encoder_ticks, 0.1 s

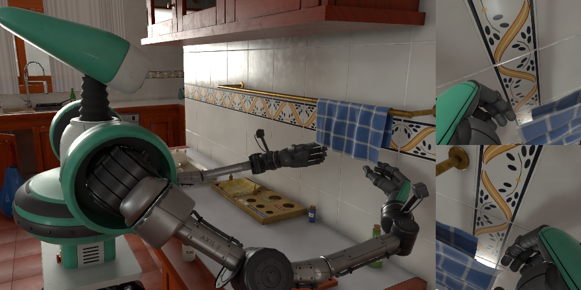R joints 46 25 -13 55 133 -54 10, 663 -201 311, 2 93 37, 100 -1 -1, 28, tips 15 26 124, 21 69 125, 4 69 125, -12 70 122, -28 72 109. L joints 49 13 -27 60 137 -36 5, 670 27 321, -2 -92 39, -100 2 0, 31, tips 15 -24 124, 21 -69 126, 4 -70 125, -13 -70 122, -27 -72 109. Torso joints 334. Base. Camera -97 -821 591, 44 87 -23, 89 -45 -1
2574,2330,1902,2675,3557,1435,2162,28,15,26,124,21,69,125,4,69,125,-12,70,122,-28,72,109,2602,2201,1742,2729,3603,1635,2101,31,15,-24,124,21,-69,126,4,-70,125,-13,-70,122,-27,-72,109,334,0,0,2048

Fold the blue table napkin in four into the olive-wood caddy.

2578,2334,1895,2704,3547,1458,2191,28,15,25,124,21,68,125,4,69,125,-13,70,122,-28,71,109,2613,2207,1730,2752,3592,1659,2131,28,15,-27,124,21,-67,125,4,-70,125,-13,-69,122,-27,-71,109,334,0,0,2048
